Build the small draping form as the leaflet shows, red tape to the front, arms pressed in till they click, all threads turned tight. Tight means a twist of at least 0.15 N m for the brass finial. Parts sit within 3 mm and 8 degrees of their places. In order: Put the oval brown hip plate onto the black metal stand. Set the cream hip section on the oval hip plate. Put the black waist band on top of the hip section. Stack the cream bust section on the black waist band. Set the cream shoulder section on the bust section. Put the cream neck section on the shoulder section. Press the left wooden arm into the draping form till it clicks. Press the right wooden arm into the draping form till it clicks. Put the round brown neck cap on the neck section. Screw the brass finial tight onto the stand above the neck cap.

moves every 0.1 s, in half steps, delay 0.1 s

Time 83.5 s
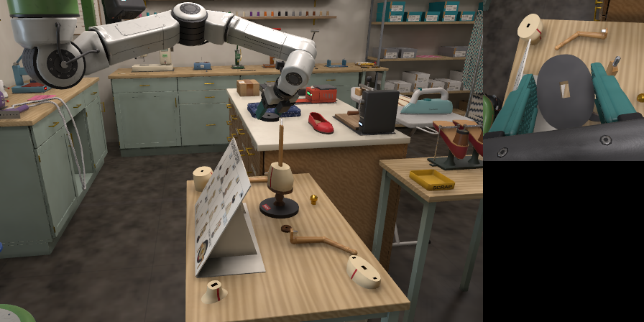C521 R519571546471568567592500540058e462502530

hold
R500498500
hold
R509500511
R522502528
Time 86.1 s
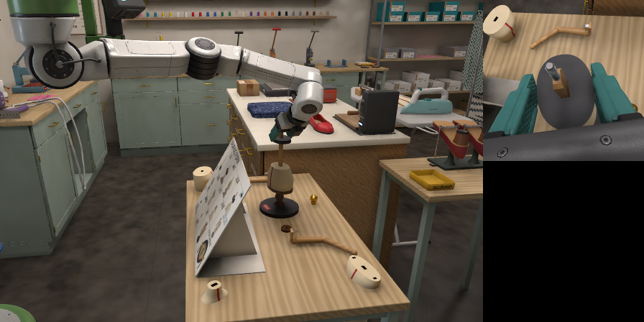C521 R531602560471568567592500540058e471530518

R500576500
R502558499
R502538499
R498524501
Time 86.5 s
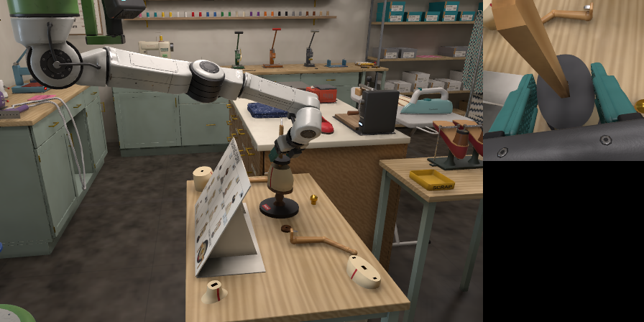C521 R531615560471568567592500540058e473542511

R500510500
R500502500500500500518
hold
hold
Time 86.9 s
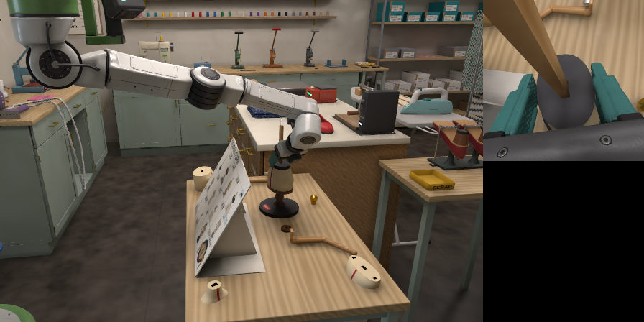C521 R531617560471568567592500540058e473543509

hold
hold
hold
hold
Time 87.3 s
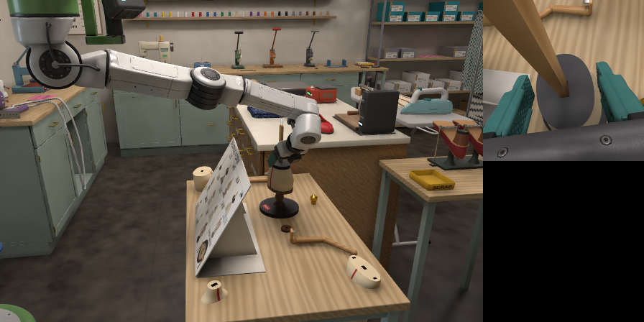C521 R531617560471568567592500540076e473543509

hold
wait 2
R504484488
R511464472
R519444458
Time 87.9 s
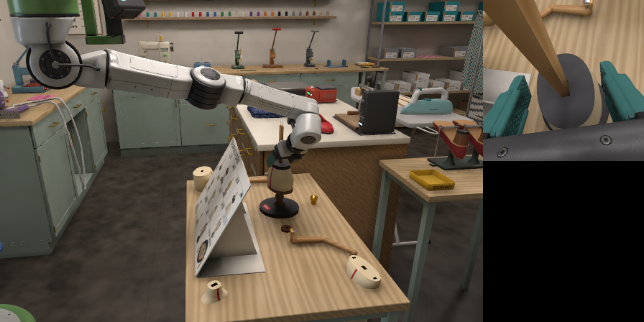C521 R531615559471568567592500540076e473540510

R520430452e511444495
R516416462e508438505
R508406479e502432515
R504404491
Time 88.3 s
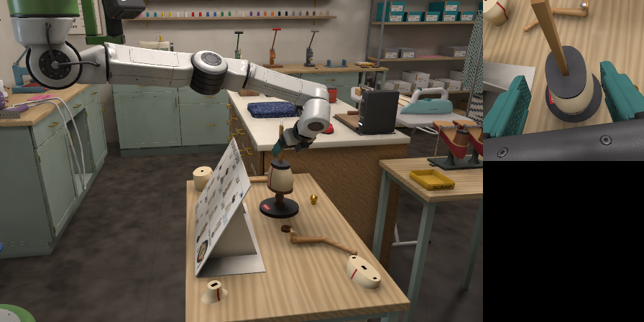C521 R535599550471568567592500540076e475527512

R501404497
R499414498
R498426501
R500446500
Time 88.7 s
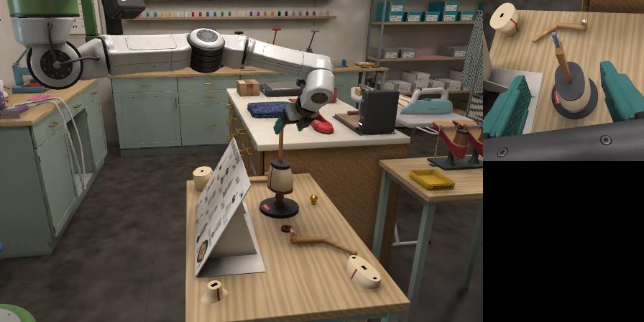C521 R535580549471569567592500540076e473515516

R500464500
R498482501
R498492501
hold
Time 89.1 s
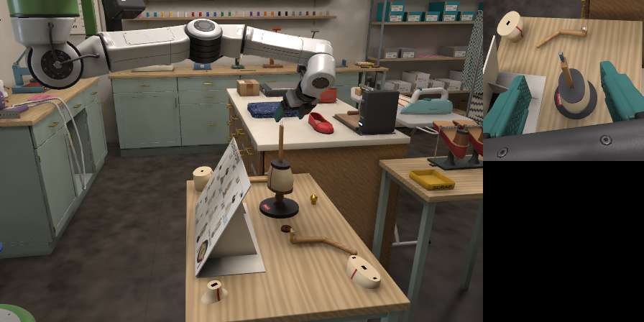C521 R535573550471569567592500540076e472512516

hold
R500496500
R500482500e501482497
R500464500e501464497
R499452498e500454500
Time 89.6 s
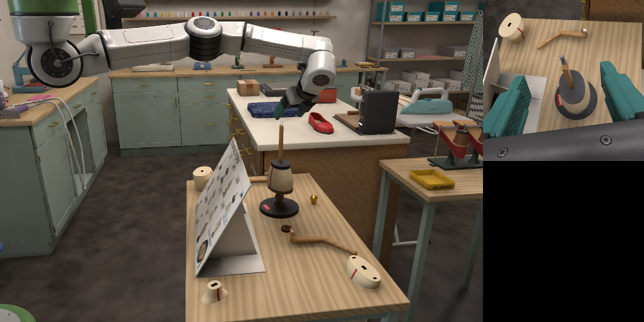C521 R535569550471568567592500540076e472508516

R499452498e498454501
R500456500e500458500
R498460501e500460500
R500466500e500464500
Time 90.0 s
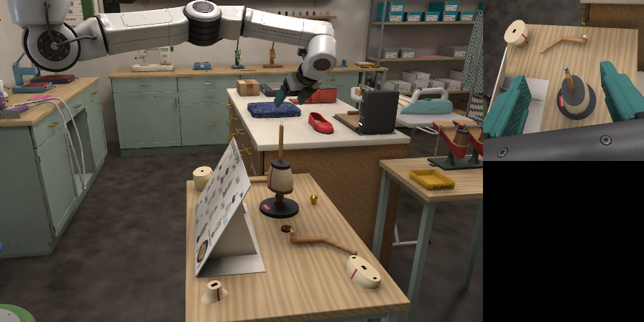C521 R535559550471568567592500540076e472499516

R500478500e502474499
hold
hold
hold
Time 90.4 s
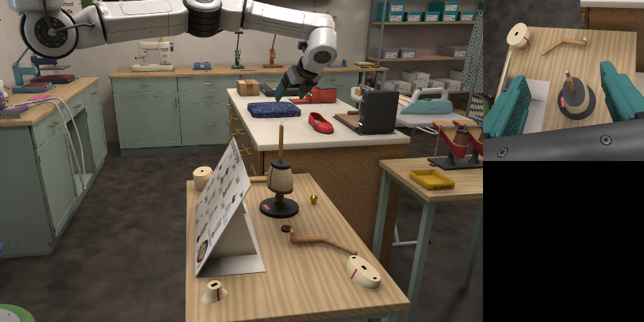C521 R535558550471568567592500540076e473496516

hold
hold
B501503500
B503511500
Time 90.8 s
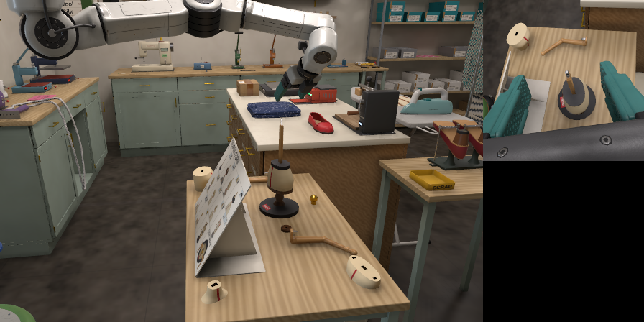C521 R535557550471568567592500540076e473496516

B506521500
B508532500
B511541500
B513548500
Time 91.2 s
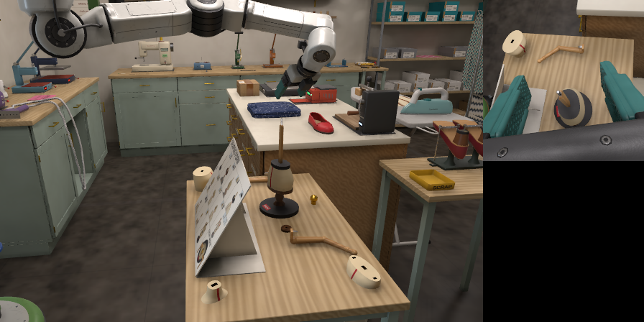C521 R537557564471568567592500540076e474496530

B515554500
B516559499
B517562500
B517563500
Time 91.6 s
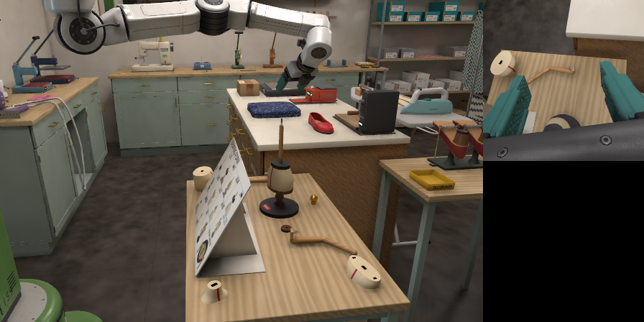C521 R540557590471568567592500540076e478496556

B517562500
B516559500
B514553500
B512547500
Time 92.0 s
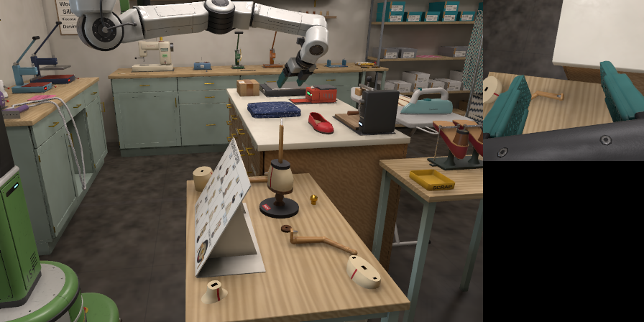C521 R544557619471569567592500540076e481496583

B511539500
B508530500
B505519500
B502509500
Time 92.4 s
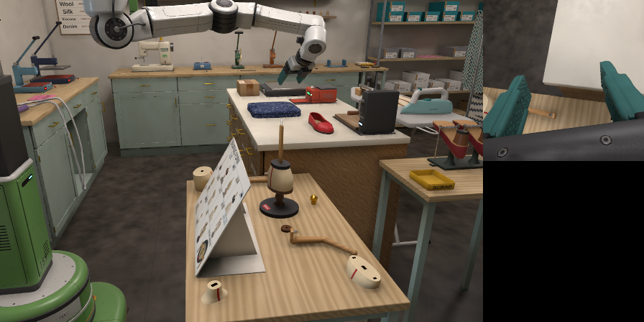C521 R545557631471569567592500540076e482496597

hold
hold
hold
hold
R478516495500486500500
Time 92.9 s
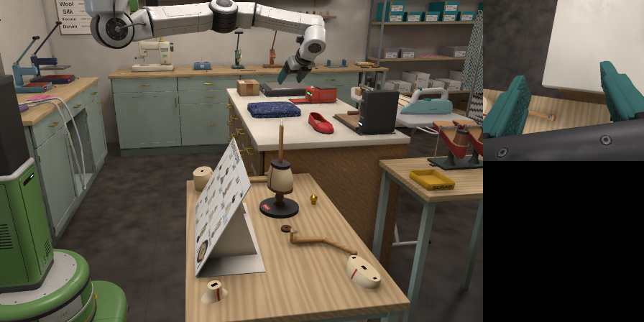C521 R545557631471568567592500540076e482496597

R456534490500468500503
R435552486500452500500
R420560481500444500504
R412566480500438500500
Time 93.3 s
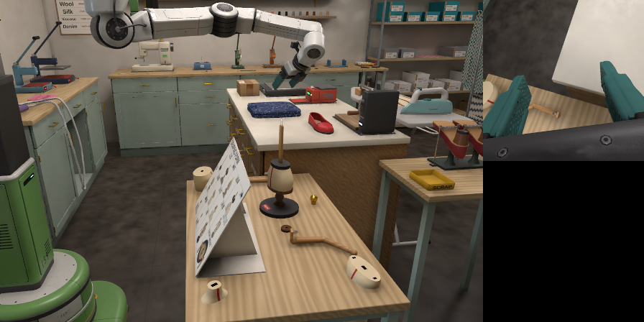C521 R533567628452569555575499566076e482503600

R412566477498436501506
R414568476498436501500e474546537
R416568475500438500508
R416568475500438500500
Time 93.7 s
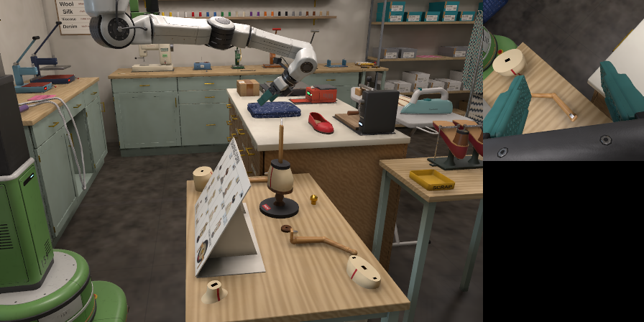C521 R516580624434569531542500591076e476513608

R418568474498436501507
R420566474498436501500e446546557
R422568473500436500500e434540560
R423568475500436500500e419548562
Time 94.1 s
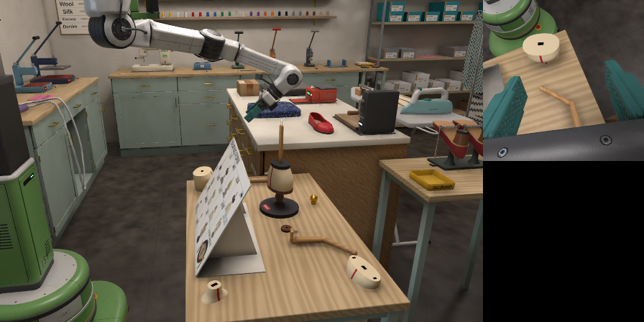C521 R499595618427568498497500600085e464524621

R423568475497436499504e407554563
R426568476497436499500
R426568476500436500500
R429568476500436500500
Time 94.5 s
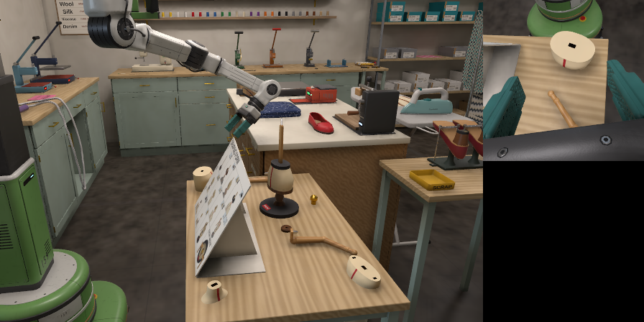C521 R481611612438568461447500585089e442536633

R430566478500436500503e375554533
R431566480500438500500e373552523
R432566478500438500500e370552510
R439562481500444500500e376548497
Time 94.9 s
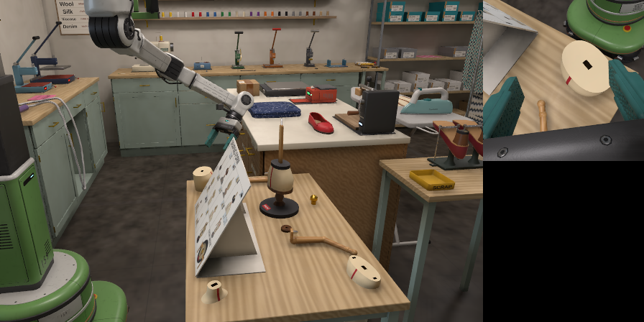C521 R468624608459568440417500556092e415547638

R448552485500450500500e392542489
R462540488499462498500e417530488
R472526494499476498500e443520488
R486512497500488500500
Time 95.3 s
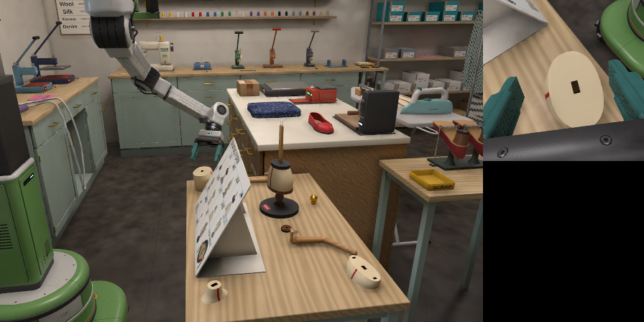C521 R458634605481568429404501526092e397554636

hold
hold
hold
hold
R498500501
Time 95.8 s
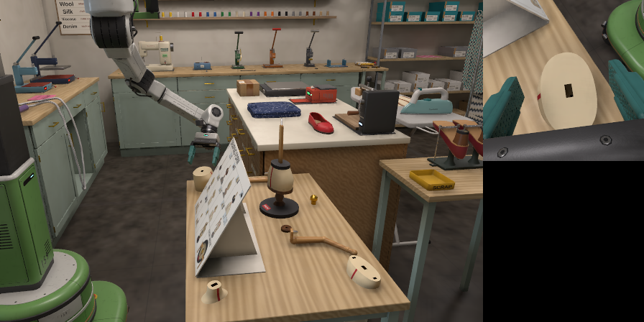C521 R457635605483568429403500523092e395555635

hold
R499500503
hold
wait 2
R502520496
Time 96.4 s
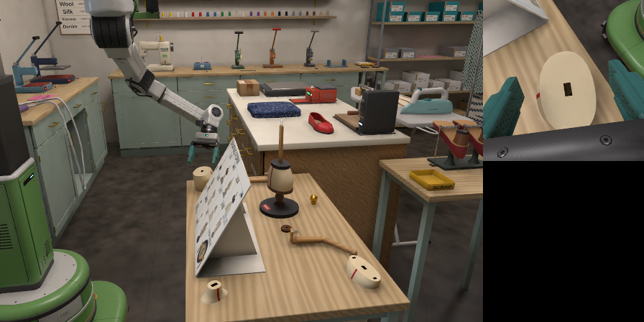C521 R457635605483568429403500523092e396555635

R506544491500498500500
R508558490
R506558494500498500500
R504546495
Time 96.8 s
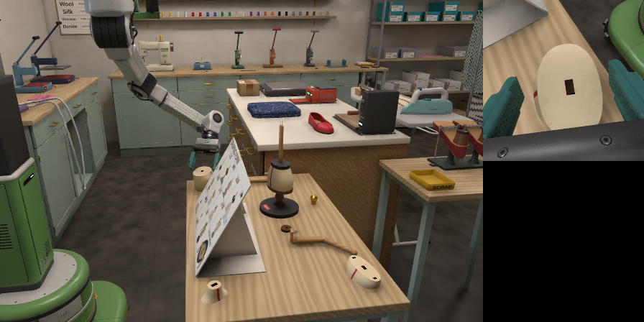C521 R458645604484568429402500522092e400561631

R501532497
R500516500
R500506500
hold
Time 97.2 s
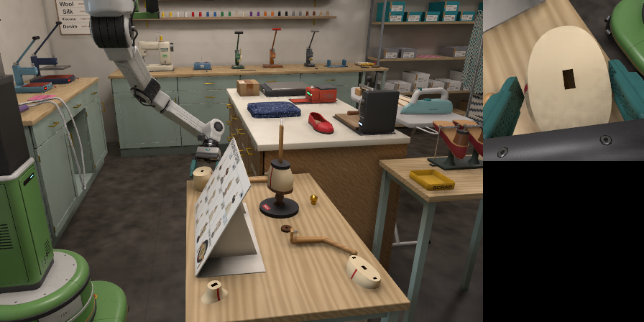C521 R458651603484568428402500522092e402563629

R500500500500500500460
R500498500500500500460
R500498500500500500460
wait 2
R500500500500500500460
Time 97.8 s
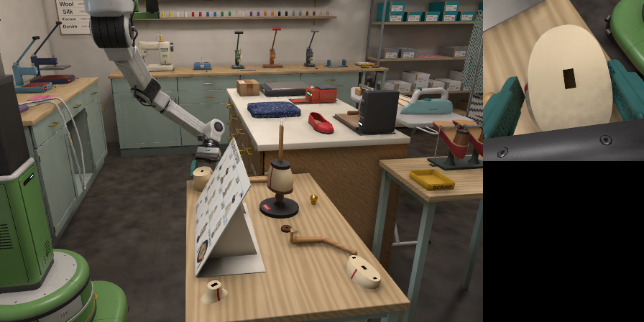C521 R458651603484568429402500522082e402563629

R500500500500500500490
R500500500500500500490
R500500500500500500490
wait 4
R499474498e491482515
R500444496500504500500
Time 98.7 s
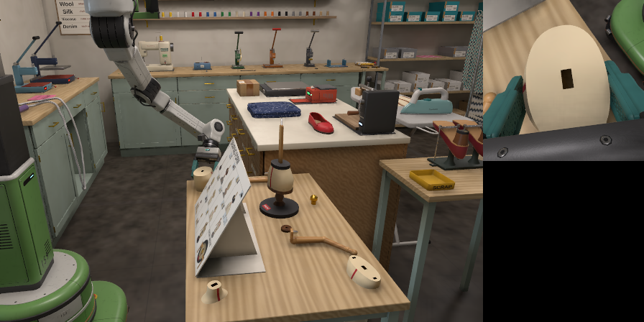C521 R458650603484568429402500522081e401562630

R500420481500518500500
R503408463498534501500
R504404450498546501500e541448531
R504406446500552500500e559446527
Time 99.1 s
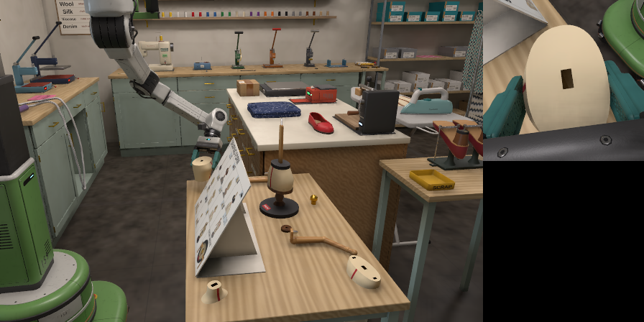C521 R459631597469568434409500542081e404552637

R505408443500554500500e571450519
R506410445498556501500e578452512
R506410445498556501500e585456504
R507408446498556501500e588454497
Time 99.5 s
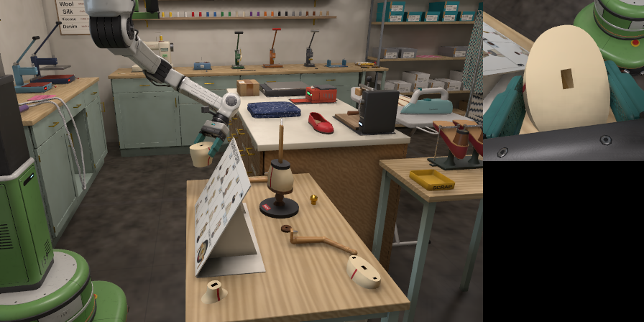C521 R460611585445568452434500575081e420542640

R507410446500554500500e592452490
R509410447500554500500
R516412446498556501500e610440469
R522416444498558501500e625420455
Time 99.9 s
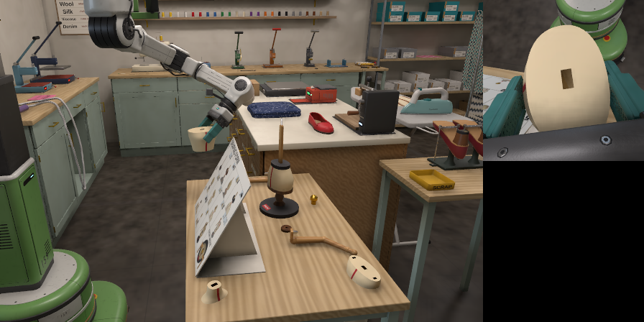C521 R462594575432569474465500594081e441530636

R536422445500560500500e632406436
R548428444500560500500e634404412
R562440445501560502500e627398390
R572450446500560500500
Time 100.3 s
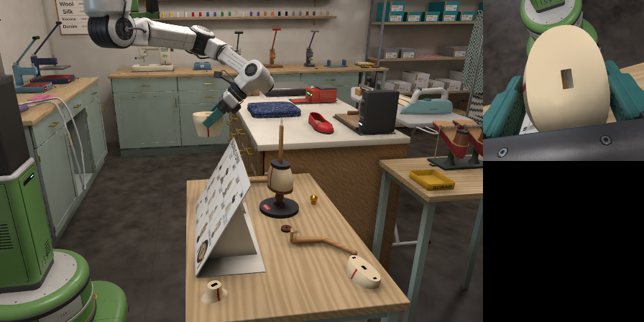C521 R472577562428568511515500599081e469509618

R583460448500558500500e591424370
R590470448500556500500e576434365
R595472448501556497500e559442367
R594474451499556498500e546464370
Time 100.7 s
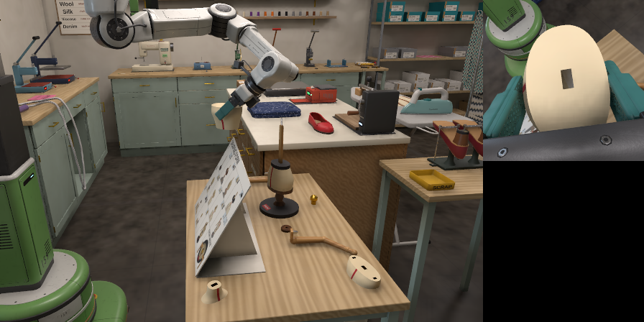C521 R489571552436568536550500587081e486496590

R596474450500556500500e533476378
R596476450500556500500e523490389
R589478454501550497500e514490402
R577480461501544497500e508490418
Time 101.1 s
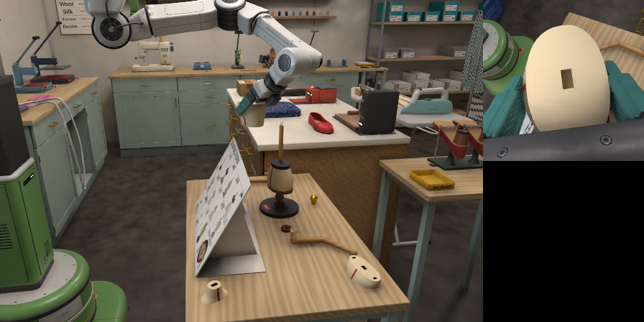C521 R511564539459568560583501556081e491492566

R559486470502534499500
R541492482500524500500
R519498493500512500500
R506498499
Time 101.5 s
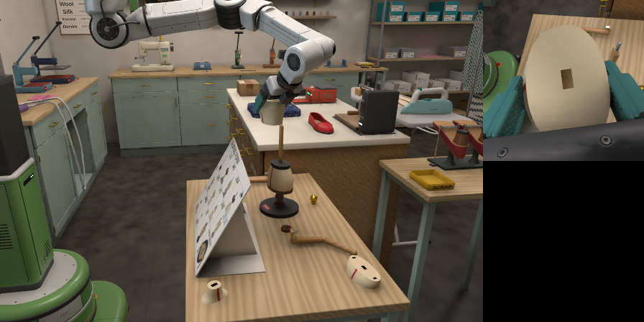C521 R520562535471568567592500540081e491492557

hold
hold
R508502524
R515504547
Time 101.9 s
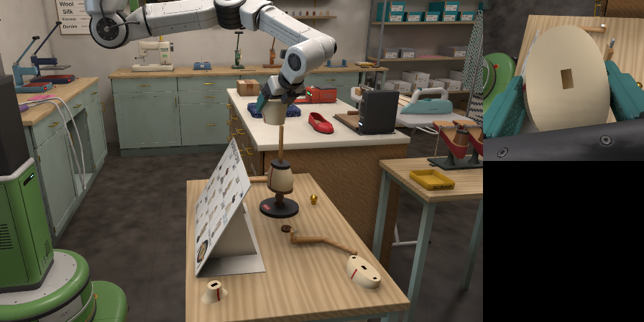C521 R521562535471568567592500540081e491492557

R522504569
R525502578e495490545
R528502579e495490541
R524502570e495492534
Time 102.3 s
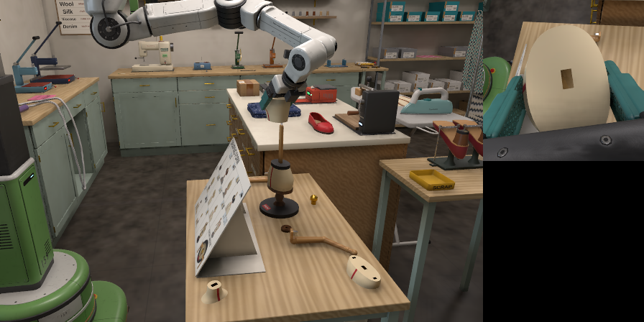C521 R527563552470568567592500540081e491490567

R516506549
R509510530
R506518513
R502524503
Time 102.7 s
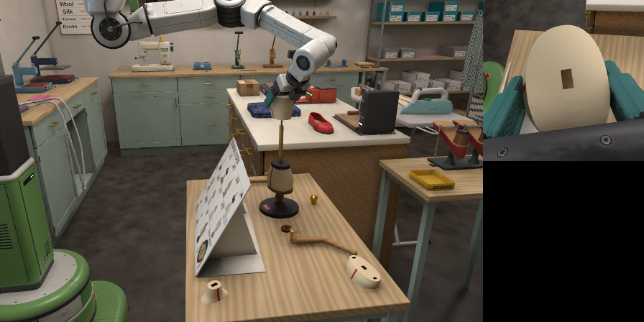C521 R529565559471568567592500540081e490492570

R500526500
R499526498
R500522500
R500516500
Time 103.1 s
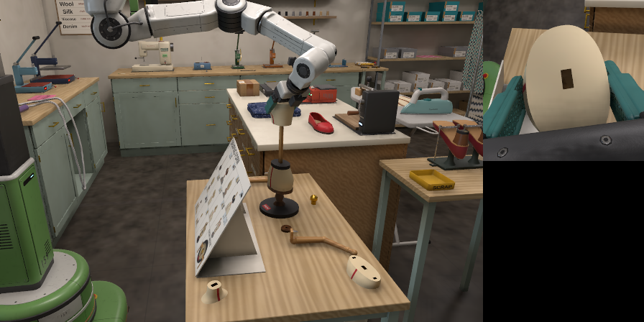C521 R529571559471568567592500540081e491496570

hold
hold
R499500498
hold
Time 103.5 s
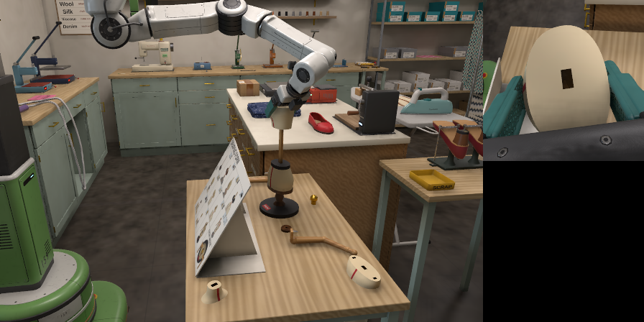C521 R529573560471568567592500540081e491496569

hold
hold
R500522500
R500548500
